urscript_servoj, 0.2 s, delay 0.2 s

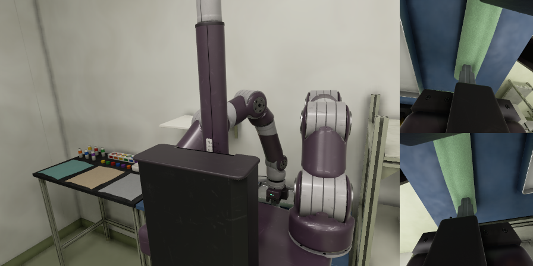R joints -8 27 48 84 0 20 -81, 423 -136 866, 1 0 -100, 100 -1 1, 0. L joints -27 49 14 95 0 22 -63, 426 6 866, 0 0 -100, -100 0 0, 0. Torso joints 760. Base. Camera -503 -240 1480, 82 51 -27, 51 -86 -6
servoj([-0.1468, 0.4775, 0.8371, 1.4644, 0.0004, 0.3521, -1.4188]) # right
rq_move(255) # right
servoj([-0.4640, 0.8530, 0.2454, 1.6663, -0.0007, 0.3794, -1.1053]) # left
rq_move(255) # left
set_torso([0.760])
set_base([0.000, 0.000, 0.0000])

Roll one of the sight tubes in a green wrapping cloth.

servoj([-0.1420, 0.5109, 0.8167, 1.4265, 0.0008, 0.3766, -1.4236]) # right
servoj([-0.4538, 0.8776, 0.2320, 1.6294, -0.0006, 0.4054, -1.1151]) # left
